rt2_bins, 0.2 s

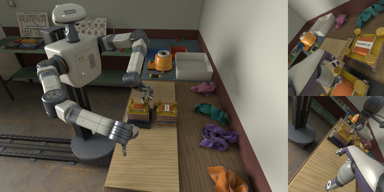R 627 -299 142, 0 1 -100, -41 91 1, 96, tips 15 -10 123, 24 103 125, 6 105 125, -10 40 66, -21 39 60. L 550 25 134, 0 0 -100, -16 -99 0, 34, tips 15 -23 125, 24 -71 125, 6 -71 125, -10 -41 66, -21 -39 60. Base. Camera 963 -698 807, -41 68 -61, 86 50 -2

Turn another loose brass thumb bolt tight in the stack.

0 128 128 128 128 128 128 0 128 128 128 128 128 128 128 128 128 128 128 128 128 128 128 128 128 128 129 128 153 190 128 126 128 128 130 128 128 130 128 128 128 128 128 128 128 128 128 128
